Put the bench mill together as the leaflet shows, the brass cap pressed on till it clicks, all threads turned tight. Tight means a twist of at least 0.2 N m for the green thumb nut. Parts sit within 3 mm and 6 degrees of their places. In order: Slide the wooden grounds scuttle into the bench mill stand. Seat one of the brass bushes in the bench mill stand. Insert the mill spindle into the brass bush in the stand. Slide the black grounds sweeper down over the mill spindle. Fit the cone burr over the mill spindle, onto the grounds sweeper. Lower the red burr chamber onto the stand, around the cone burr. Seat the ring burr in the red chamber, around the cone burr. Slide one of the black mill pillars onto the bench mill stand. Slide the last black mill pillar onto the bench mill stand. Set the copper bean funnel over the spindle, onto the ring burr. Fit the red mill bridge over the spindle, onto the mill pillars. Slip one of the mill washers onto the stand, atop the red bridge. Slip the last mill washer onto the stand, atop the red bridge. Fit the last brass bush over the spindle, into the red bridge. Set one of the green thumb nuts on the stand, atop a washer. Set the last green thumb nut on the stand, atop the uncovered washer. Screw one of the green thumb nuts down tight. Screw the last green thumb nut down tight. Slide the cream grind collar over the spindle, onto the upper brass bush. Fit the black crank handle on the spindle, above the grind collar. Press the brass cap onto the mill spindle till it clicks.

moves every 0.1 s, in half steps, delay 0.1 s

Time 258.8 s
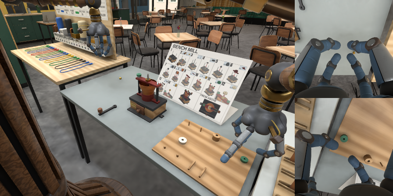C532 R594618357500600501453500588040t500470663i646500657m500529663r354500658e563507265 L426574508500600500400500495031t500525679i525500679m500475679r475500678e322494497

Rm500501500
Rt500491507i495500504m500510507r505500504
Rt500468517i484500512m500534517r516500512
Rt500443518i472500518m500555518r528500518
Rt500435509i470500517m500567509r530500517
Rt500457500i478500511m500549500r522500511
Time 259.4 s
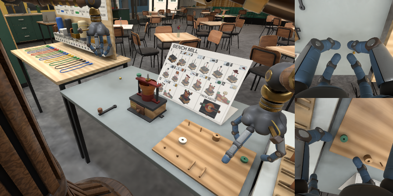C532 R594618357500600501453500588124t500427682i626500671m500570682r374500672e563507265 L426574508500600500400500495031t500525679i525500679m500475679r475500678e322494497

Rt500475496m500528496
Rm500510497
hold
Rt500499499i502500499m500503498r497500498
Rt500515505i490500503m500490503r510500503
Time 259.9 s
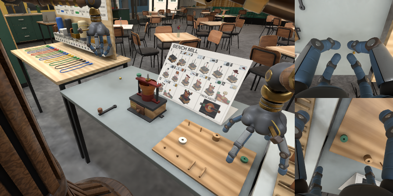C532 R594618357500600501453500588195t500390679i610500679m500609679r390500679e563507265 L426574508500600500400500495031t500525679i525500679m500475679r475500678e322494497

Rm500490503
Rt500515504i490500503m500490503
Rt500515504i490500503m500490503r510500503
Rt500515503i490500502m500490502r510500502
Rt500515502i490500502m500490502r510500502
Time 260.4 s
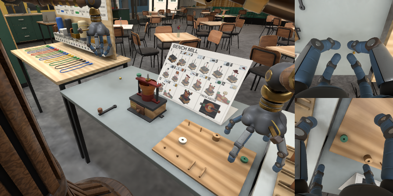C532 R594618357500600501453500588165t500412685i598500683m500597683r402500683e563507265 L426574508500600500400500495031t500525679i525500679m500475679r475500678e322494497

Rt500515502i490500502m500490502r510500502
Rt500515501i490500502m500490502r510500502
Rt500515500i490500501m500490501r510500501
Rt500515500i490500501m500490501r510500501
Rt500515499i490500501m500490501r510500501
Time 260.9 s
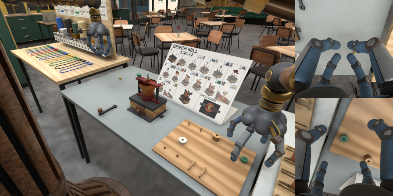C532 R594618357500600501453500588126t500436687i583500685m500582685r417500685e563507265 L426574508500600500400500495031t500525679i525500679m500475679r475500678e322494497

Rt500515498i490500500m500490500r510500500
R499496499t500530491i518500495m500518495r482500495
R499482501499504499500i520500493m500521493r480500493
R500470503496508498500i513500494m500514494r486500494
R502476509492522497500i499500496m500500496r500500496
